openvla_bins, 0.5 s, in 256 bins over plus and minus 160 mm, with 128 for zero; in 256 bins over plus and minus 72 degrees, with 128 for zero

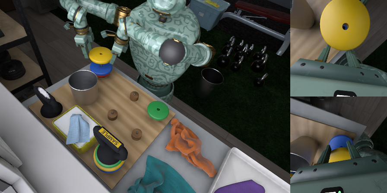R -303 -236 949, -1 64 77, 13 -76 63, 51. L -171 -206 956, -41 54 73, 12 -76 63, 51. Base. Camera 782, 15 -62 -77

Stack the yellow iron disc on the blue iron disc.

125 137 140 128 128 128 116 123 135 137 128 128 128 116 128 128 128
